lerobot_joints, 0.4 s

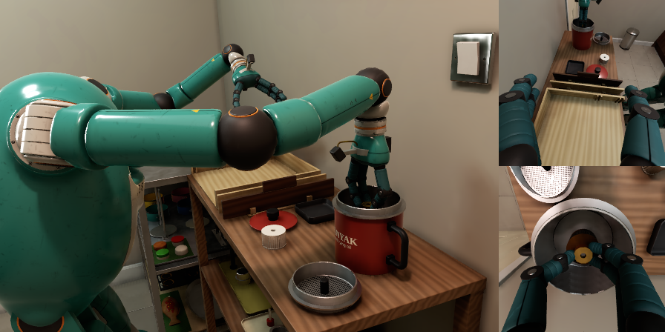R joints 87 52 -58 64 83 -98 -68, 598 -279 127, 0 -1 -100, -12 99 -1, 18, tips 0 -17 145, 12 18 147, -12 17 146. L joints 59 61 -10 87 -67 88 -135, 520 216 273, 12 -82 -56, -99 -16 1, 126, tips 0 75 145, 12 -74 147, -12 -74 147. Torso joints 467. Camera 188 -981 479, 22 93 -31, 96 -25 -7
{"right_j1.pos": 87.1, "right_j2.pos": 52.4, "right_j3.pos": -57.7, "right_j4.pos": 63.9, "right_j5.pos": 83.0, "right_j6.pos": -97.6, "right_j7.pos": -67.7, "right_grip.pos": 14, "right_thumb_x.pos": 0.0, "right_thumb_y.pos": -17.5, "right_thumb_z.pos": 145.1, "right_index_x.pos": 11.5, "right_index_y.pos": 17.6, "right_index_z.pos": 146.5, "right_middle_x.pos": -11.5, "right_middle_y.pos": 16.8, "right_middle_z.pos": 146.4, "left_j1.pos": 58.6, "left_j2.pos": 60.5, "left_j3.pos": -9.8, "left_j4.pos": 87.4, "left_j5.pos": -66.5, "left_j6.pos": 87.7, "left_j7.pos": -135.3, "left_grip.pos": 100, "left_thumb_x.pos": 0.0, "left_thumb_y.pos": 75.1, "left_thumb_z.pos": 145.4, "left_index_x.pos": 11.5, "left_index_y.pos": -74.1, "left_index_z.pos": 146.5, "left_middle_x.pos": -11.5, "left_middle_y.pos": -74.1, "left_middle_z.pos": 146.5, "t1.pos": 466.9}

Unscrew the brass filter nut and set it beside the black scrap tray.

{"right_j1.pos": 87.3, "right_j2.pos": 52.4, "right_j3.pos": -57.7, "right_j4.pos": 63.9, "right_j5.pos": 83.1, "right_j6.pos": -97.4, "right_j7.pos": -119.6, "right_grip.pos": 2, "right_thumb_x.pos": 0.0, "right_thumb_y.pos": 1.5, "right_thumb_z.pos": 137.1, "right_index_x.pos": 11.5, "right_index_y.pos": 3.2, "right_index_z.pos": 141.6, "right_middle_x.pos": -11.5, "right_middle_y.pos": 2.6, "right_middle_z.pos": 141.0, "left_j1.pos": 58.6, "left_j2.pos": 60.6, "left_j3.pos": -9.8, "left_j4.pos": 87.4, "left_j5.pos": -66.5, "left_j6.pos": 87.7, "left_j7.pos": -135.2, "left_grip.pos": 100, "left_thumb_x.pos": 0.0, "left_thumb_y.pos": 75.2, "left_thumb_z.pos": 145.4, "left_index_x.pos": 11.5, "left_index_y.pos": -74.1, "left_index_z.pos": 146.5, "left_middle_x.pos": -11.5, "left_middle_y.pos": -74.1, "left_middle_z.pos": 146.5, "t1.pos": 466.5}
